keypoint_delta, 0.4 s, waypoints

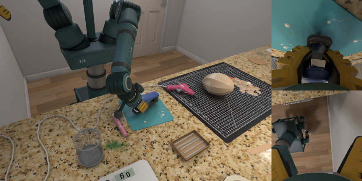R -457 160 527, 0 100 0, -86 0 -51, 87. L 40 472 515, 41 83 38, -69 1 72, 19. Camera 520, 3 61 79, 100 -5 0

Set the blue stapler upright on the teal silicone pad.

R500500500 L500520501515497489488498516
